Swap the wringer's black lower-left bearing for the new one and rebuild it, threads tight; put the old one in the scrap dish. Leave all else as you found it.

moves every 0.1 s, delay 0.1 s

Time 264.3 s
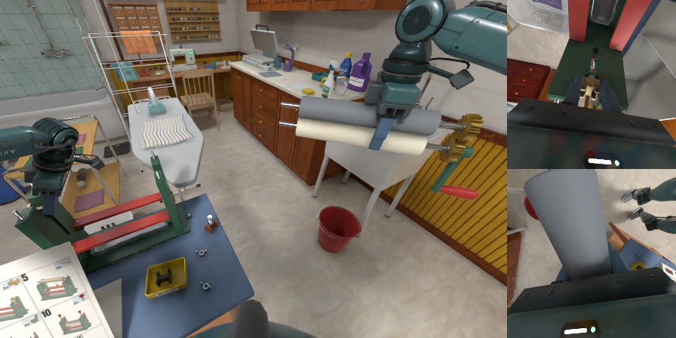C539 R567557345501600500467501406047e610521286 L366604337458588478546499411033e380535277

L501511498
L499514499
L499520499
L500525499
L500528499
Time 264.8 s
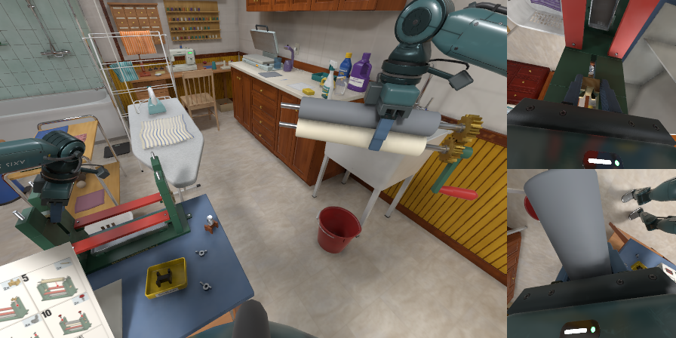C539 R567557345501600500467501406047e610521286 L366613337458588478546499411033e381539279

L499526500
L499524499
L500519499
L500514499
L500510499
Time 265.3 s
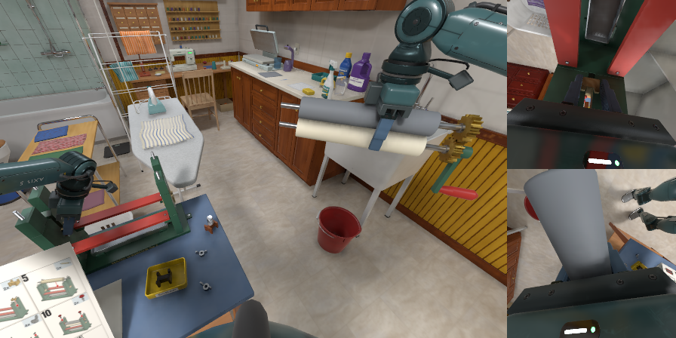C539 R567557345501600500467501406047e610521286 L367626337458588478546499411033e384545281

L499507499
hold
hold
hold
L500500499500500500515
hold
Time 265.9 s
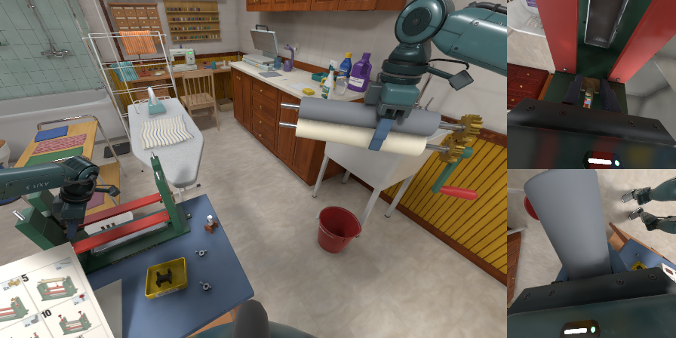C539 R567557345501600500467501406047e610521286 L367629337458588478546499411036e384546282

hold
hold
L502498501
L507496503
L510488504502500498500
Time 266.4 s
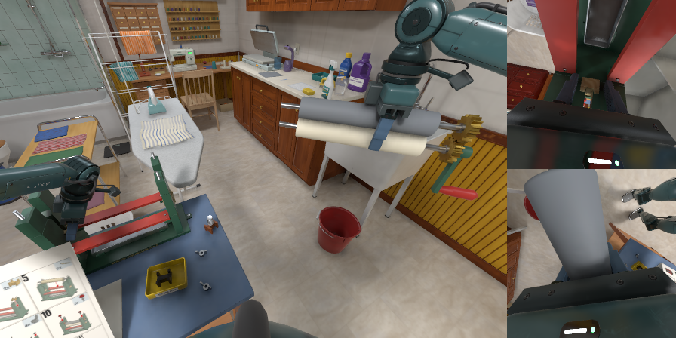C539 R567557345501600500467501406047e610521286 L368628337458588478546499411048e385545283

L511478502503500496500
L514469500503500494500
L521463500504500492500
L526460501505500491500e491480486
L528459500505500491500
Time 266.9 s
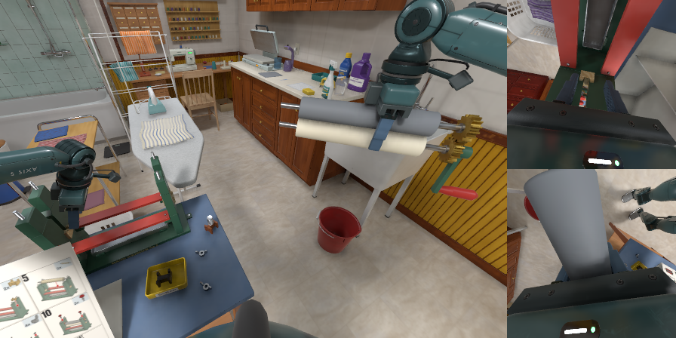C539 R567557345501600500467501406047e610521286 L377613339468593484546500411048e380537277

L529460500504499491500
L529461501504499490500
L530462501504500490500
L531461501505500491500
L531461500505500491500
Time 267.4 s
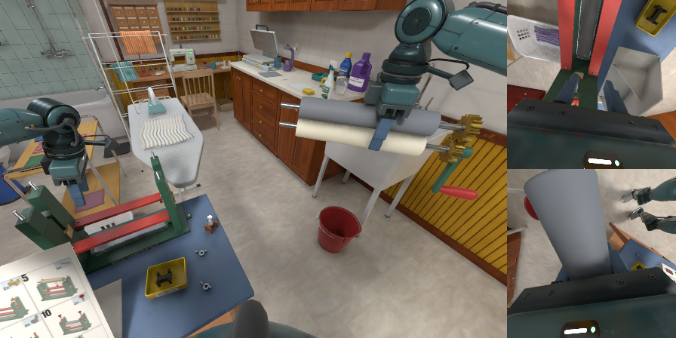C539 R567557345501600500467501406047e610521286 L395588340486599493546500411048e378530272

L531462500505500491500
L529466501504500492500
L523472500503500493500e503489501
L515482500502500495500
L506492499
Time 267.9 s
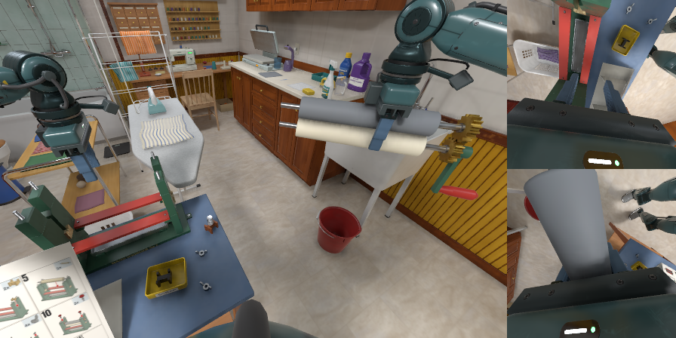C539 R567557345501600500467501406047e610521286 L409572340499600499546500411048e378525272

hold
L499500499
hold
hold
B500500502
B500501504
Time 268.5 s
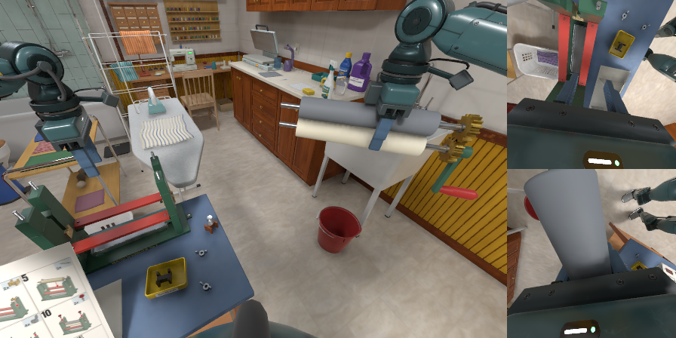C539 R567557345501600500467501406047e610521286 L410571340500600500546500411048e378525272

B500502506
B499503508
B499503510
B499503511
B499503513
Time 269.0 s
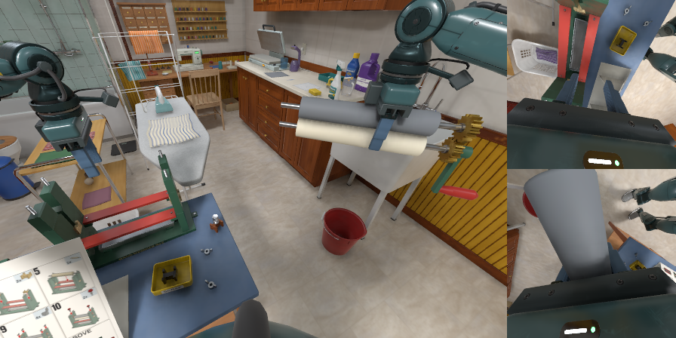C539 R567557345501600500467501406047e610521286 L410571340500600500546500411048e379525272

B499504514
B499504515
B499505516
B499505516
B499505517
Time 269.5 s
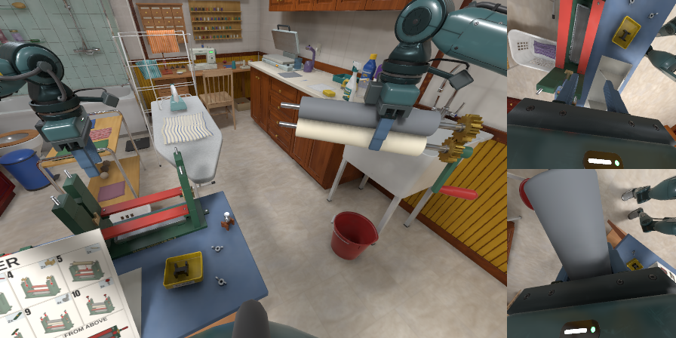C539 R567557345501600500467501406047e610521286 L410571340500600500546500411048e379525272

B499505517
B499504516
B499504516
B499504516
B499505515
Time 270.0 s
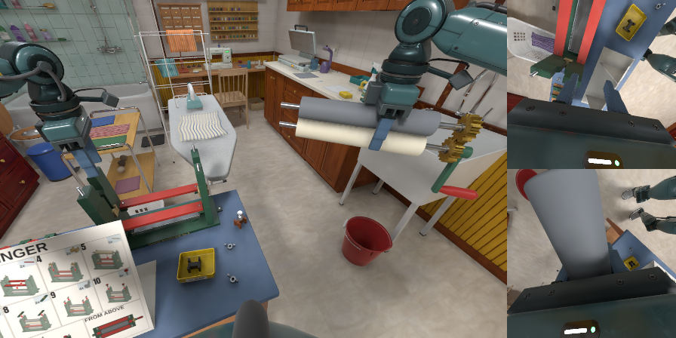C539 R567557345501600500467501406047e610521286 L409571340500600500546500411048e378525272

B499504513
B499503512
B499503511
B499503509
B499502507
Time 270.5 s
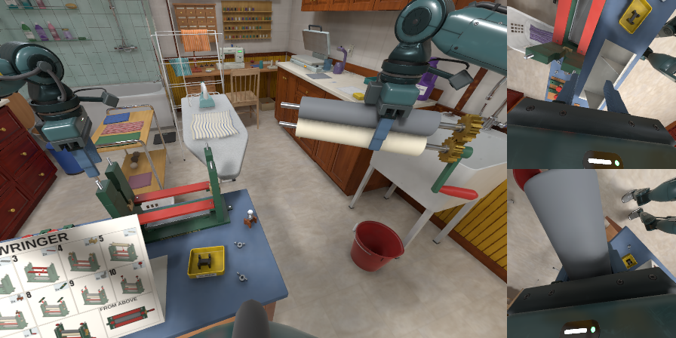C539 R567557345501600500467501406047e610521286 L409571340500600500546500411048e378525272

B500501505
B500501503
hold
B500500501
B500501504
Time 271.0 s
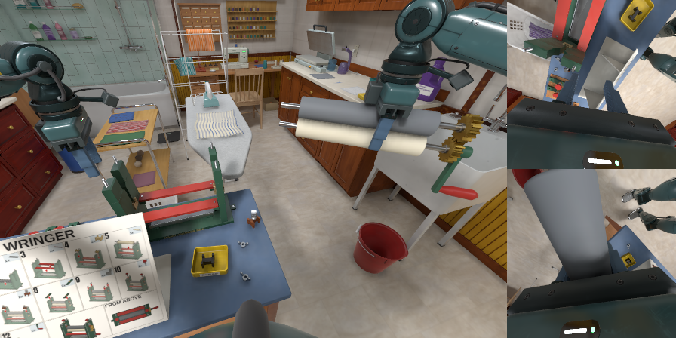C539 R567557345501600500467501406047e610521286 L410572340500600500546500411048e379525272

B499502507
B499503509
B499503511
B499503512
B499504514
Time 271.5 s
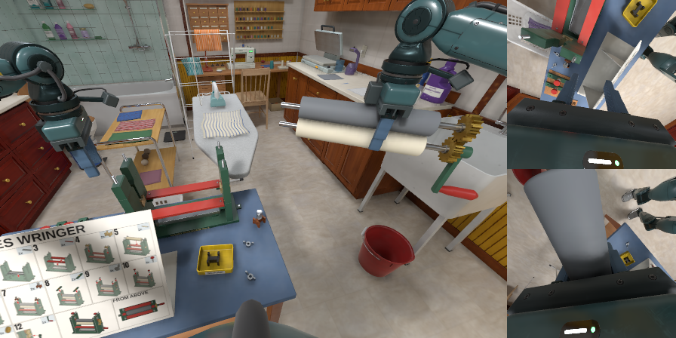C539 R567557345501600500467501406047e610521286 L410572340500600499546500411048e379525272

B499505515
B499505516
B499504516
B499504516
B499505516
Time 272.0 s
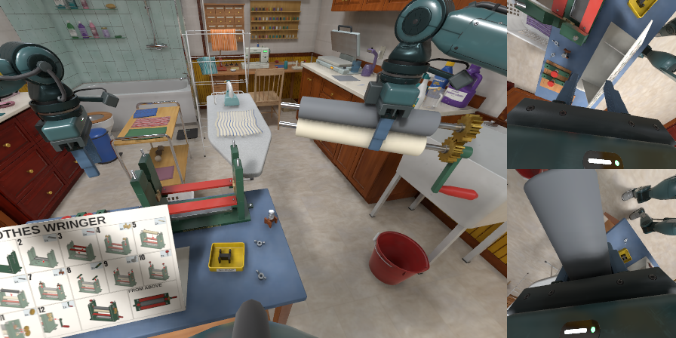C539 R567557345501600500467501406047e610521286 L409571340500600500546500411048e379525272

B499505515
B499504514
B499503513
B499503511
B499502508
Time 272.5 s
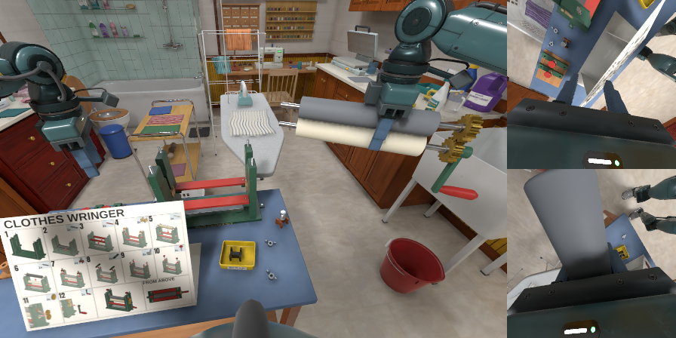C539 R567557345501600500467501406047e610521286 L409571340500600500546500411048e379525272

B500501505
B500501503
hold
B500500501
B500501503
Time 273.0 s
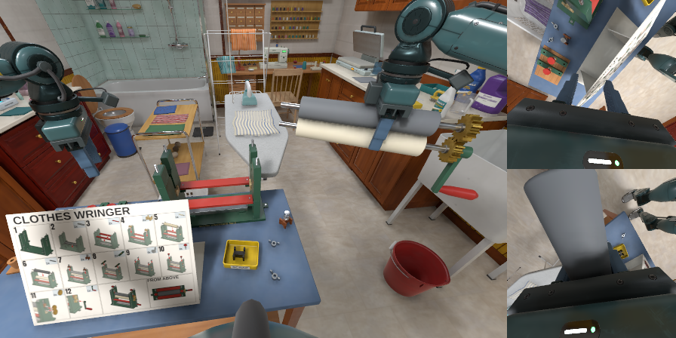C539 R567557345501600500467501406047e610521286 L410572340500600500546500411048e379525272

B500501504
B500502506
B501502507
B501502508
B500503510
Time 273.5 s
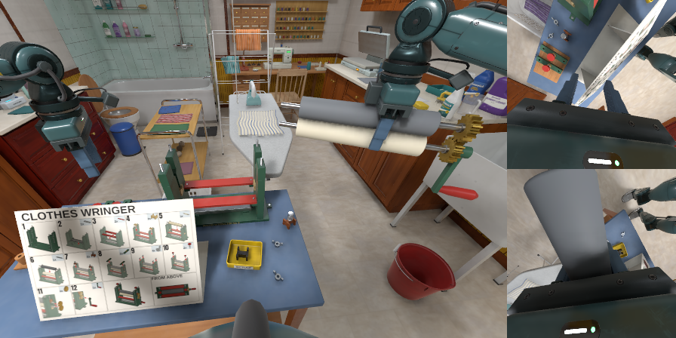C539 R567557345501600500467501406047e610521286 L410572340500600499546500411048e379525272

B500503511
B500504512
B501504513
B501504514
B501504515
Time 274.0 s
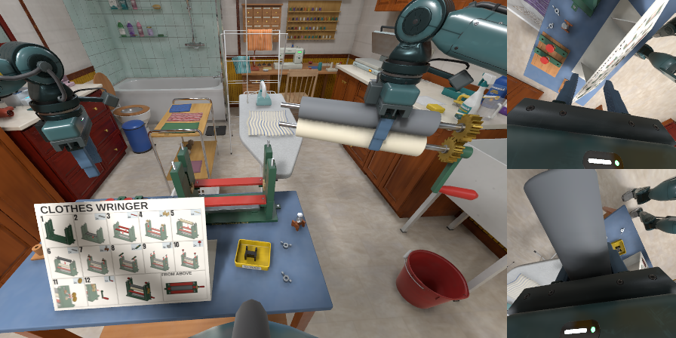C539 R567557345501600500467501406047e610521286 L410572340500600500546500411048e379525272

B500505516
B500505516
B501505516
B501505517
B501505518
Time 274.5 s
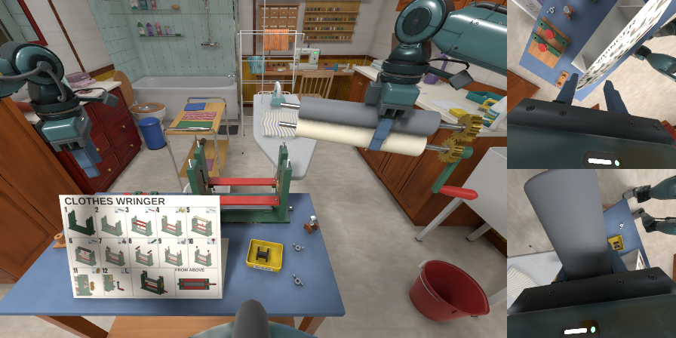C539 R567557345501600500467501406047e610521286 L409571340500600500546500411048e378525272

B501505517
B500505517
B500505517
B501504517
B501504516
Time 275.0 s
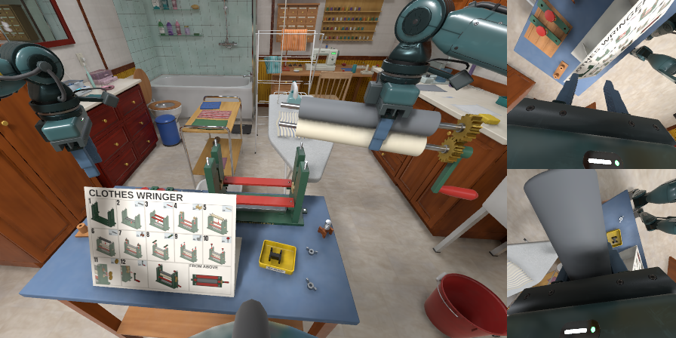C538 R567557345501600500467501406047e610521286 L410571340500600500546500411048e379525272

B501504515
B500505515
B500504514
B501504513
B501504512
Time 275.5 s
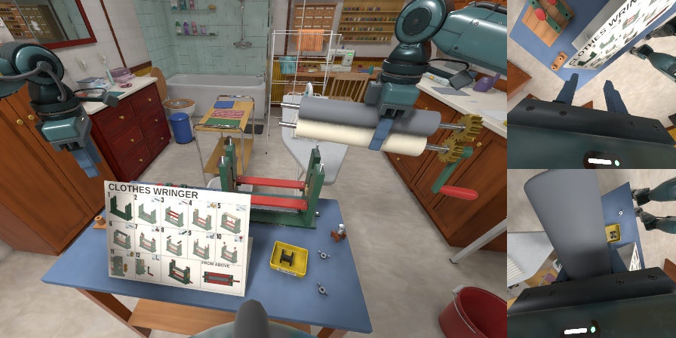C538 R567557345501600500467501406047e610521286 L410571340500600500546500411048e379525272

B500503511
B500502509
B500502508
B500502507
B501502505
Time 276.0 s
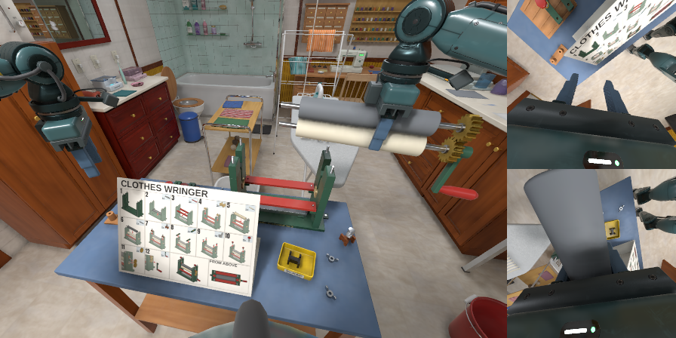C539 R567557345501600500467501406047e610521286 L409571340500600500546500411048e378525272

B501501503
B500501502
B500501503
B500503512
B501507525
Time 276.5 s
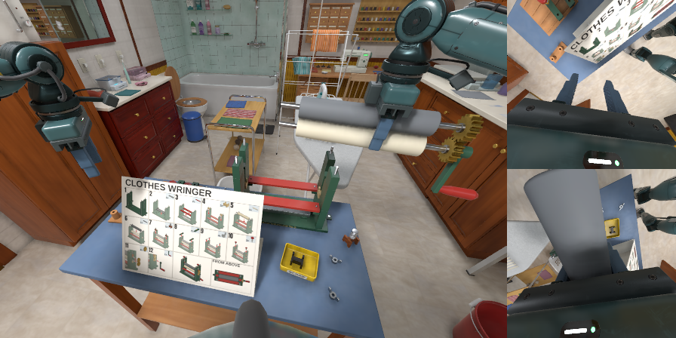C539 R567557345501600500466501406047e610521285 L409571340499600500545500411048e379525273

B501510532
B501508525
hold
hold
hold
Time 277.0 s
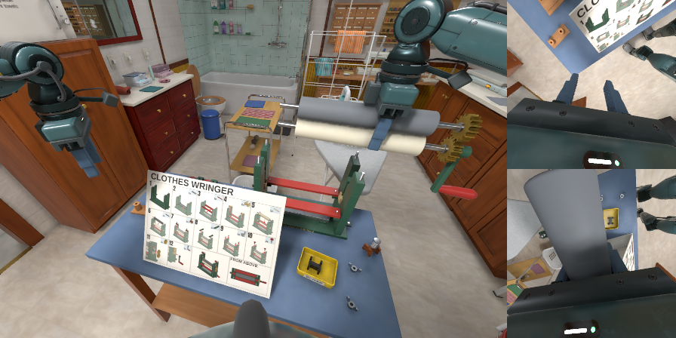C539 R567557345501600500467501406047e609521286 L409571340500600500545500411048e378525272

hold
hold
hold
hold
hold
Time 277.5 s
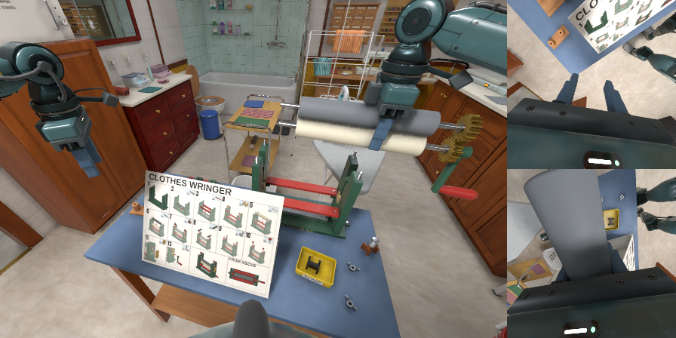C539 R567557345501600500467501406047e610521286 L409571340500600499546500411048e378525272

hold
hold
R496497505
R493501512500499500500
R489506520
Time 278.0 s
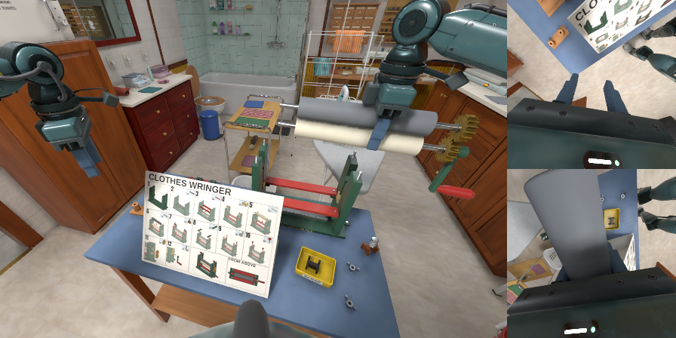C539 R565560350501600500467500405047e608522288 L409571340500600500546500411048e378525272

R486509525500498499500
R484513529501498499500
R482516532501498500500
R482517532501498500500
R483518532501498499500
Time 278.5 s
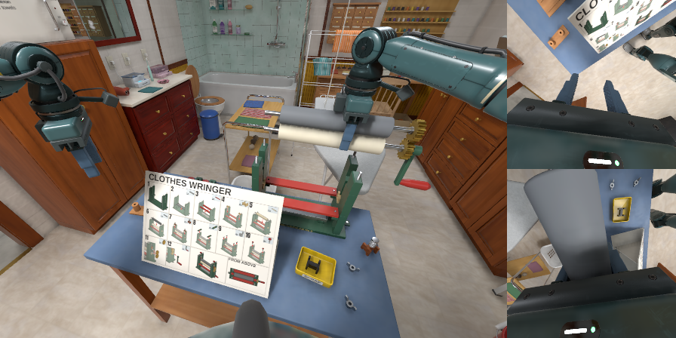C539 R556572367501600500471500404047e593526300 L410572340500600499546500411048e379525272

R485517528501498499500e466509517
R487516523501498500500e469508514
R492512515e479507508
R496508508e487506505
R498501503501499499500e494501501
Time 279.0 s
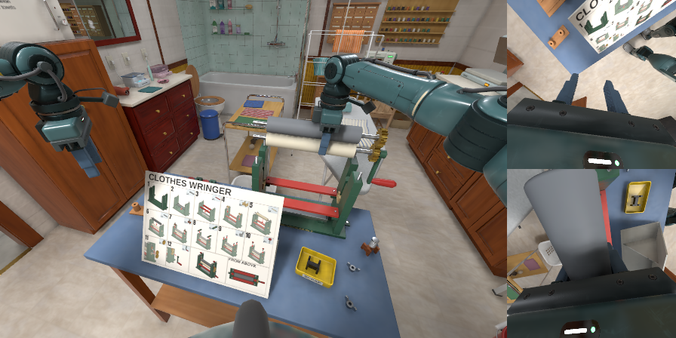C539 R552583377501600500474501403047e580533306 L410572340500600499546500411048e379525271

Re497498501
hold
hold
hold
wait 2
R499491497
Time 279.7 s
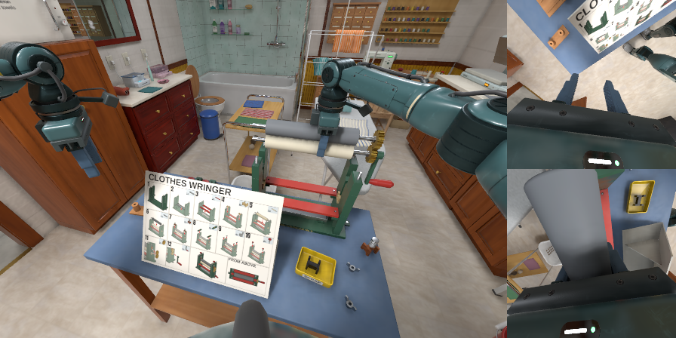C539 R551583377501600501475501403047e579533307 L410572340500600499546500411048e379525272

R499490497
hold
R500491498
hold
hold
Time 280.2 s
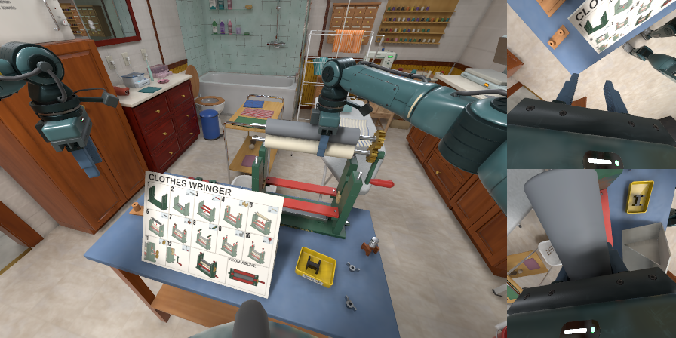C539 R551583376501600501475501403047e580533306 L410572340500600499546500411048e379525272

R501501497e503500499
R502511496500501500500e506505498
R502517496e506509498
R501518498e503508499
R500520498e502509499
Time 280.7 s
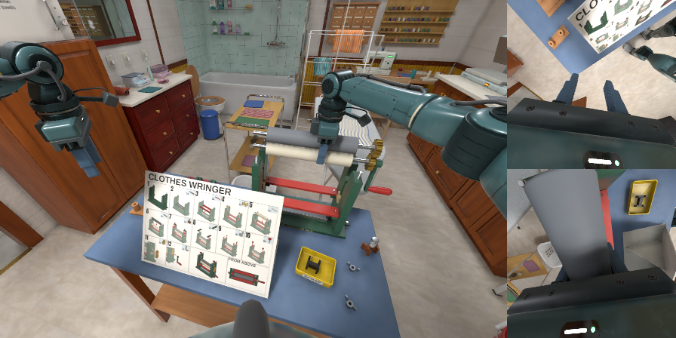C539 R552592376501600501474501404047e582537306 L410571340500600499546500411048e379525272

R500521498e500509501
R500522498e499510501
R499520499e497511501
R499517498e498508501
R499512499
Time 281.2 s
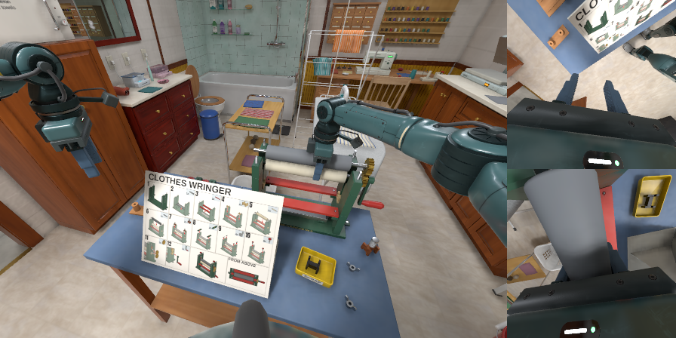C539 R552608375501600500474500404047e582544306 L409571340500600499546500411048e379525271

R500511499
R500512498
R499514498
R499514497
R499513497
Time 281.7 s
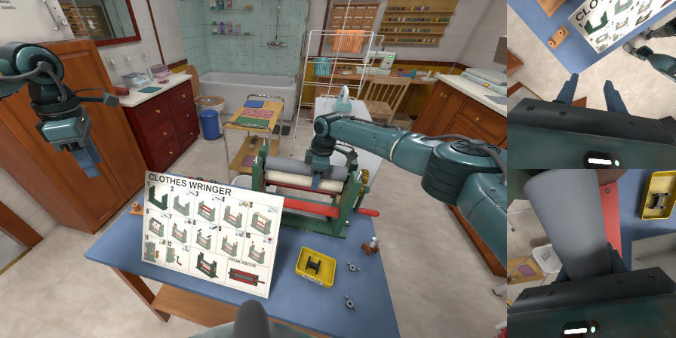C539 R552618376501600501474501403048e580549306 L410572340500600499546500411048e379525271

R499512497
R499510497
R499507497
R499505497
R499504497
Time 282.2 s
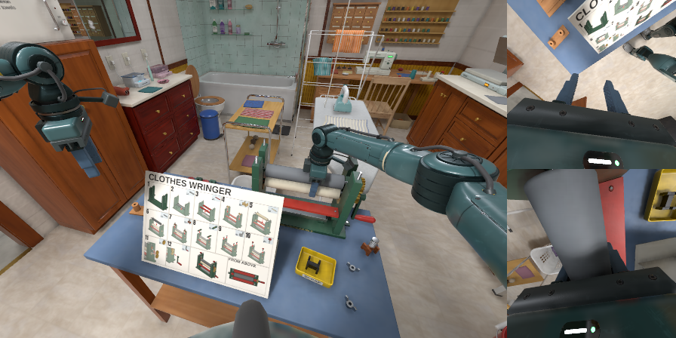C539 R553626376501600500474501403048e578554306 L410572340500600499546500411048e379525272

R499500497
hold
hold
R500493499
hold
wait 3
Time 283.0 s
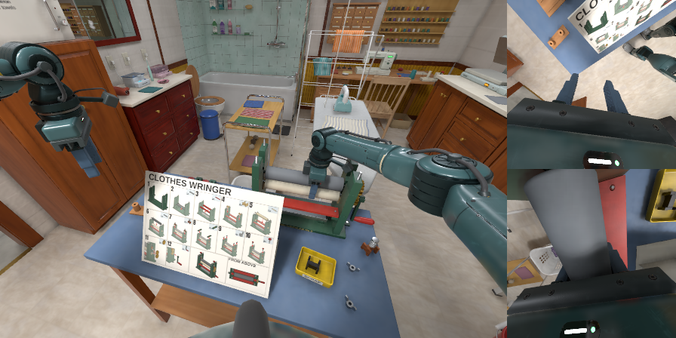C539 R553627376501600500474500403047e577554306 L410572340500600499546500411048e379525272

hold
hold
hold
R500493499500500500518
R500499499
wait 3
R500494499
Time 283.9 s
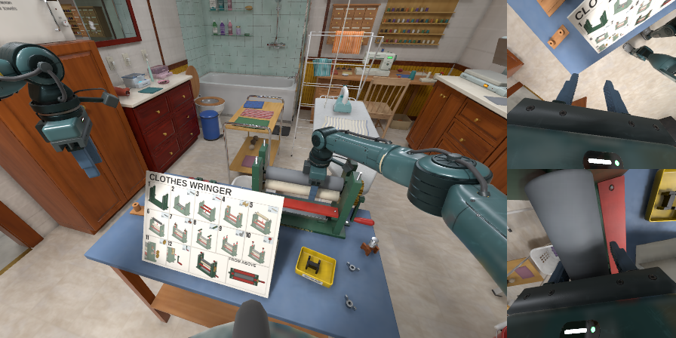C538 R553627376501600500474501403065e577555307 L410572340500600500546500411048e379525272

R499481498
R499472498
R500468499
R500465500
R500465500500500500497
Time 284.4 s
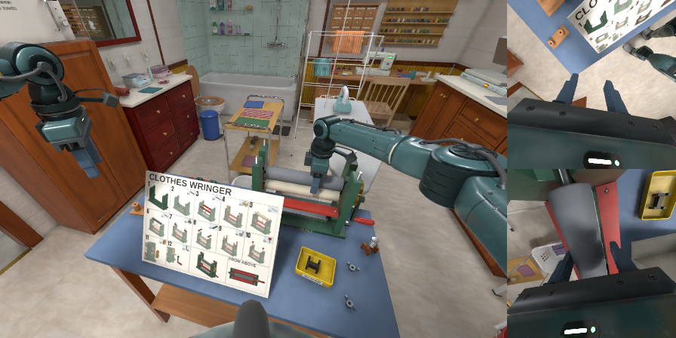C538 R553614376501600501474501403065e581547307 L410572340500600500546500411048e379525272

R502463497500503500500e509478499
R508460493500508500495
R516459487500511500500
R524461481499513500496
R531466475499514500500
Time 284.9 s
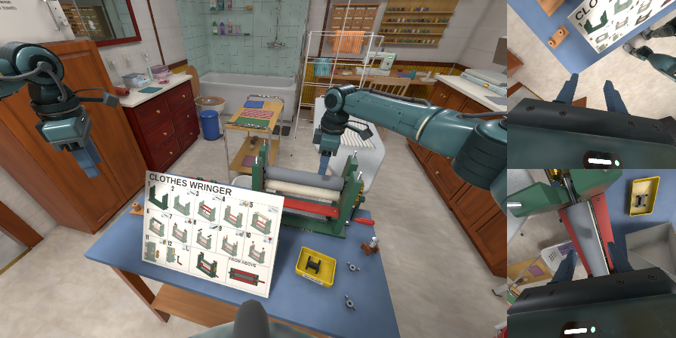C538 R558592371501600501462501408054e592536302 L410572340500600500546500411048e379525272

R535473471499514501495
R539482469499515501500
R541491467499515500496e538495469
R540504467499514500500e536499466
R537517469500514500495
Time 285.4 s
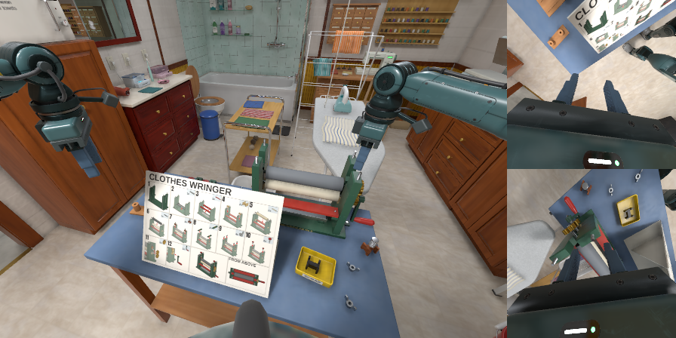C538 R578581355501600500438501422044e614532286 L410571340500600500546500411048e379525272

R533529473500514500500
R528538478499514500496
R522545482499514500500
R517548486500514500500
R513550490500514500500
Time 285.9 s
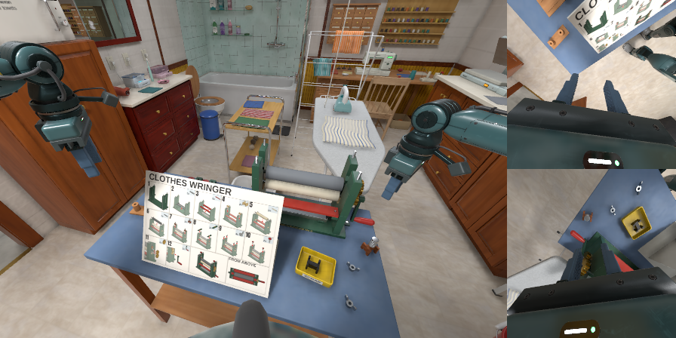C538 R594601342501600500419501442035e625541273 L410571340500600500546500411048e379525272

R509551492500514500500e502513496
R507553494500514500500e499512501
R505552497500514500500
R503548498500512500500
R501538499501510500500
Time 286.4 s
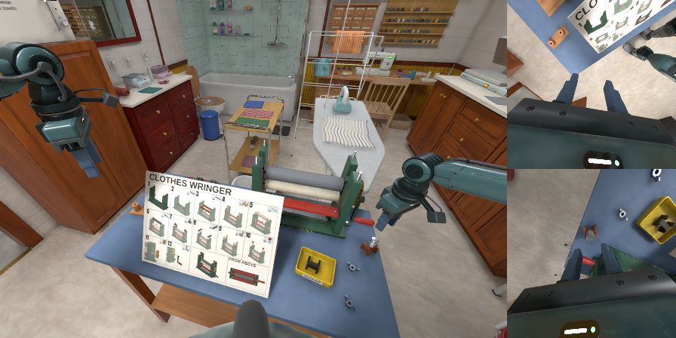C538 R599633339500600499405500467035e624550274 L410572340500600500546500411048e379525272

R500524499501507500500
R500509500
hold
hold
hold
hold
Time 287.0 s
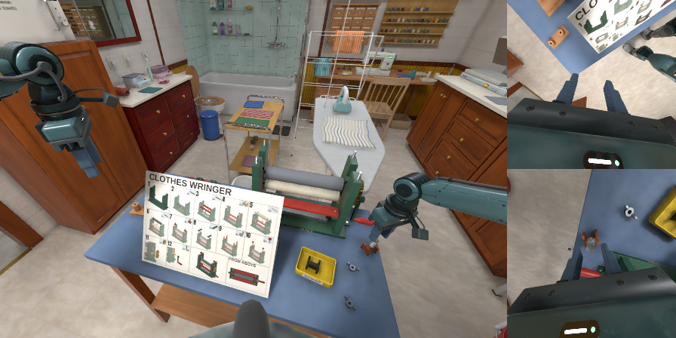C538 R599639339500600500404500473035e623552274 L410572340500600500546500411048e379525272

hold
hold
R500501501
R500502502
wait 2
R500507501
R500515502
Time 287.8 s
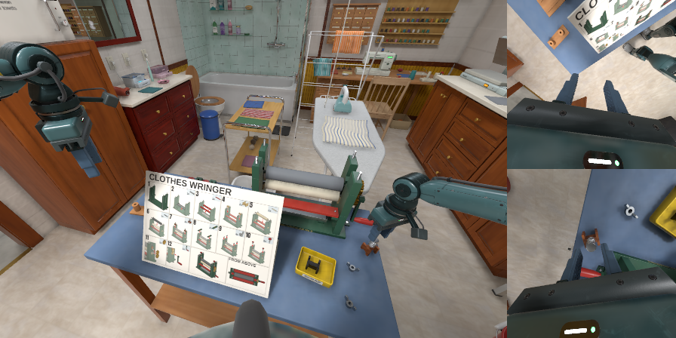C538 R599640339500600500404500473035e622553275 L410572340500600500546500411048e379525272

R500519502
R500519501
R500515500
R500511500
R500506500
